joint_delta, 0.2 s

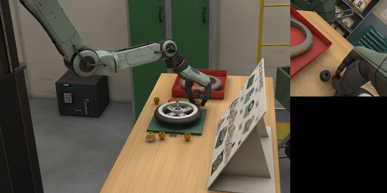R joints -57 19 73 -23 -61 41, 462 491 29, 0 0 -100, 93 38 0, 8, tips 19 36 149, 21 73 151, 8 52 90, -14 48 79. Torso joints 828. Camera 1049 -1080 804, -42 81 -41, 89 45 -5

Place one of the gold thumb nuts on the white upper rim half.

R500500499500500500492t502515496i503486495m500500496r500500496
